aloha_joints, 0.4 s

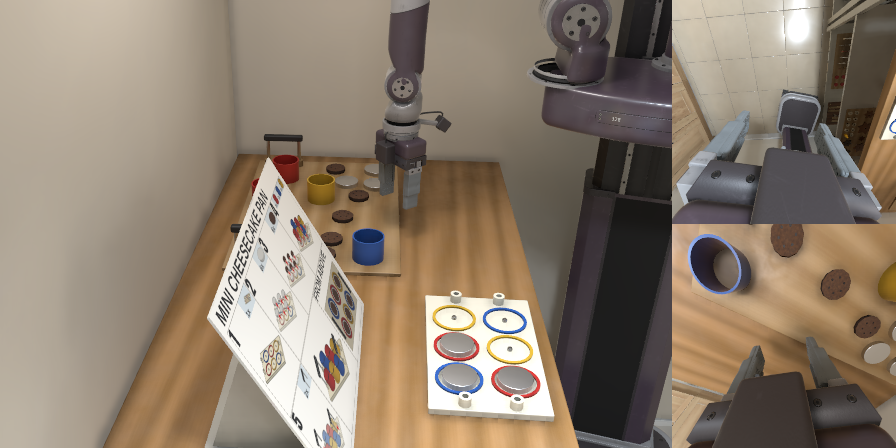R joints 75 28 48 102 3 2 -41, 135 -461 941, 0 0 -100, -60 -80 0, 61. L joints 4 27 16 104 0 33 -4, 441 211 1093, 0 0 -100, 0 -100 0, 94. Torso joints 865. Base. Camera 1437 -150 1594, -84 -28 -47, -32 95 0
[0.063, 0.463, 0.282, 1.815, 0.001, 0.584, -0.063, 1.00, 1.305, 0.484, 0.841, 1.780, 0.058, 0.038, -0.718, 0.65, 0.865, 0.000, 0.000, 0.000]

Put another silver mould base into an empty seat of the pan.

[0.062, 0.472, 0.279, 1.819, -0.001, 0.573, -0.061, 1.00, 1.625, 0.546, 0.796, 1.638, 0.021, 0.161, -0.954, 0.65, 0.869, 0.000, 0.000, 0.000]
